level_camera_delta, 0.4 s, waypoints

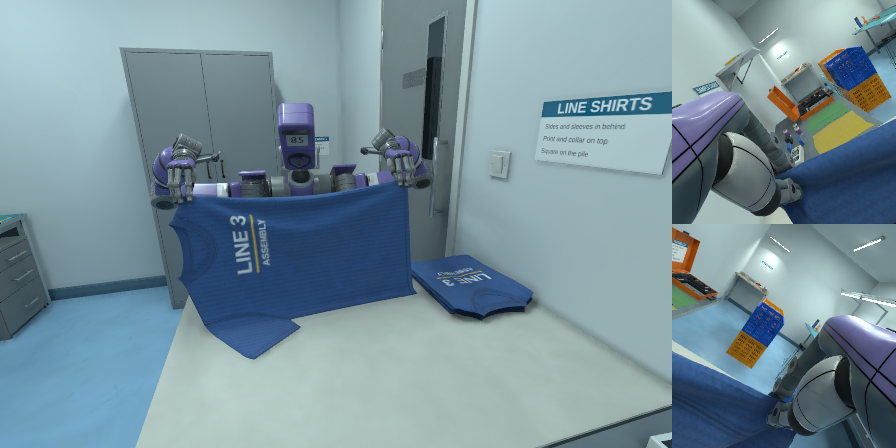R -400 182 832, 12 88 -46, 21 -48 -85, 0, tips 15 37 125, 22 52 126, 1 53 127, -12 47 122. L 200 182 985, 12 88 -46, -21 48 85, 0, tips 16 -37 124, 22 -51 126, 4 -52 125, -12 -47 122. Base. Camera 1334, -1 30 95, 100 2 0

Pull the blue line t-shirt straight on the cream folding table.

R480374596468500492499t505542477i496474487m504486493r500501500 L481374596468500492500t505462479i496524488m501512494r500500500
